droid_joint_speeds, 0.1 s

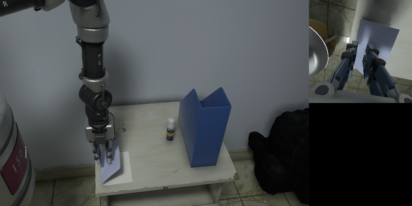R joints -33 79 106 -1 -5 123, 335 199 78, 0 0 -100, 100 2 0, 20. Torso joints 54. Camera 389 -463 872, 13 75 -65, 99 -15 3

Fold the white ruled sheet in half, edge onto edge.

[0.07, 0.16, 0.11, 0.09, -0.30, -0.17, 1.00, 0.000]
